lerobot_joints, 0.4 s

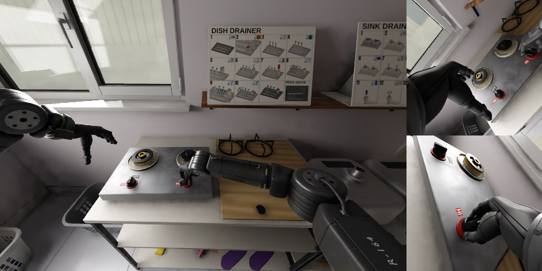R joints 80 0 -96 80 58 -51 40, 501 186 869, 1 1 -100, 63 78 2, 31, tips 13 17 104, 20 60 105, 6 60 105, -8 36 47, -18 35 43. L joints -67 79 95 124 88 -82 24, 387 417 1086, 0 0 -100, -100 0 0, 81, tips 13 10 103, 18 -89 104, 3 -90 105, -11 -90 102, -24 -88 86. Torso joints 682. Base. Camera 139 23 1371, 80 19 -56, 23 -97 0
{"right_j1.pos": 80.3, "right_j2.pos": 0.2, "right_j3.pos": -96.0, "right_j4.pos": 80.1, "right_j5.pos": 57.9, "right_j6.pos": -50.6, "right_j7.pos": 39.6, "right_grip.pos": 38, "right_thumb_x.pos": 12.6, "right_thumb_y.pos": 16.8, "right_thumb_z.pos": 104.4, "right_index_x.pos": 20.1, "right_index_y.pos": 60.4, "right_index_z.pos": 105.3, "right_middle_x.pos": 5.7, "right_middle_y.pos": 60.1, "right_middle_z.pos": 105.0, "right_ring_x.pos": -8.2, "right_ring_y.pos": 35.6, "right_ring_z.pos": 46.9, "right_little_x.pos": -18.4, "right_little_y.pos": 35.3, "right_little_z.pos": 42.8, "left_j1.pos": -66.8, "left_j2.pos": 79.0, "left_j3.pos": 95.4, "left_j4.pos": 124.4, "left_j5.pos": 87.6, "left_j6.pos": -81.7, "left_j7.pos": 23.7, "left_grip.pos": 100, "left_thumb_x.pos": 12.6, "left_thumb_y.pos": 10.4, "left_thumb_z.pos": 103.3, "left_index_x.pos": 17.7, "left_index_y.pos": -89.1, "left_index_z.pos": 104.2, "left_middle_x.pos": 3.3, "left_middle_y.pos": -89.6, "left_middle_z.pos": 105.2, "left_ring_x.pos": -10.5, "left_ring_y.pos": -90.1, "left_ring_z.pos": 102.1, "left_little_x.pos": -23.6, "left_little_y.pos": -87.9, "left_little_z.pos": 85.7, "t1.pos": 681.9, "forward.pos": 0.0, "left.pos": 0.0, "turn_left.pos": 0.0}

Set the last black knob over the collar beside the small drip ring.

{"right_j1.pos": 79.4, "right_j2.pos": 0.1, "right_j3.pos": -96.5, "right_j4.pos": 79.5, "right_j5.pos": 57.0, "right_j6.pos": -49.8, "right_j7.pos": 39.6, "right_grip.pos": 20, "right_thumb_x.pos": 14.6, "right_thumb_y.pos": 30.8, "right_thumb_z.pos": 101.4, "right_index_x.pos": 19.1, "right_index_y.pos": 52.4, "right_index_z.pos": 103.3, "right_middle_x.pos": 4.7, "right_middle_y.pos": 54.1, "right_middle_z.pos": 103.0, "right_ring_x.pos": -8.2, "right_ring_y.pos": 35.7, "right_ring_z.pos": 46.6, "right_little_x.pos": -18.2, "right_little_y.pos": 35.4, "right_little_z.pos": 42.9, "left_j1.pos": -66.8, "left_j2.pos": 79.0, "left_j3.pos": 95.4, "left_j4.pos": 124.4, "left_j5.pos": 87.6, "left_j6.pos": -81.7, "left_j7.pos": 23.7, "left_grip.pos": 100, "left_thumb_x.pos": 12.6, "left_thumb_y.pos": 10.4, "left_thumb_z.pos": 103.3, "left_index_x.pos": 17.7, "left_index_y.pos": -89.1, "left_index_z.pos": 104.2, "left_middle_x.pos": 3.3, "left_middle_y.pos": -89.6, "left_middle_z.pos": 105.2, "left_ring_x.pos": -10.5, "left_ring_y.pos": -90.1, "left_ring_z.pos": 102.1, "left_little_x.pos": -23.6, "left_little_y.pos": -87.9, "left_little_z.pos": 85.7, "t1.pos": 681.9, "forward.pos": -0.1, "left.pos": -0.2, "turn_left.pos": 0.0}
